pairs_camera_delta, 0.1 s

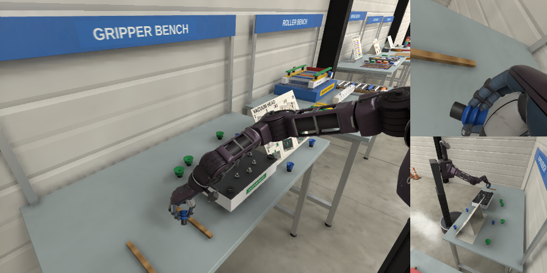R -67 246 679, 4 88 47, -100 6 -3, 17, tips 12 24 104, 19 54 105, 6 54 105, -8 35 48, -18 35 43. Base. Camera 635, -3 -88 -47

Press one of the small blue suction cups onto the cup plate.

position x=-17 y=+25 z=-17 rotation rx=+0.0 ry=-2.9 rz=-0.9 grip=-15 thumb thumb_x=+1 thumb_y=+12 thumb_z=-3 index index_x=-1 index_y=-7 index_z=-2 middle middle_x=+0 middle_y=-5 middle_z=-2 ring ring_x=+0 ring_y=+0 ring_z=+0 little little_x=+1 little_y=-1 little_z=+1 | base forward=+0 left=+0 turn_left=+0.0
